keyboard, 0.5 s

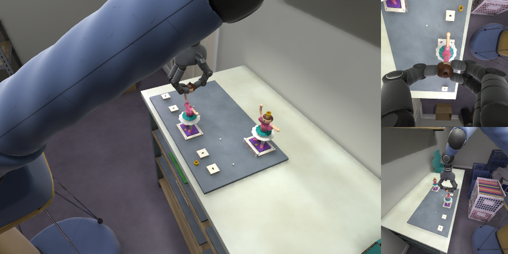R 5 550 776, 0 100 -1, -91 -1 -42, 24, tips 0 -24 158, 15 22 160, -15 22 160. Camera 764, 1 69 72, 100 -1 0

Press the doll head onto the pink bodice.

> f36 s9 x15
